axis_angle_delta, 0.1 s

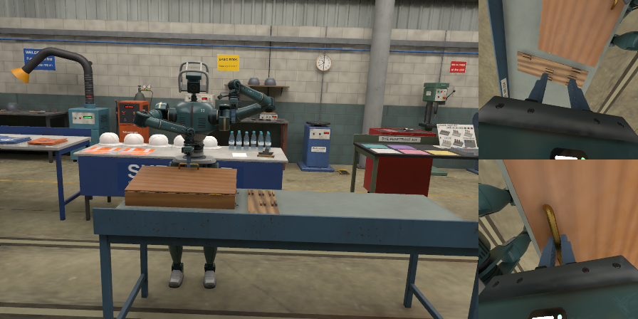R 280 -2 163, 11 -1 -99, 99 -2 11, 12. L 386 272 464, 22 -1 -98, -98 3 -22, 40. Base. Camera 2490 272 663, -98 2 -20, 1 100 3

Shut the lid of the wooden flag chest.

right position: -0.9 -0.3 -1.7; rotation: -0.50 0.81 0.30 1.4; gripper: 0.9
left position: -0.1 -0.1 0.0; rotation: 0.86 -0.51 0.08 0.1
base: 0.0 0.0 0.0
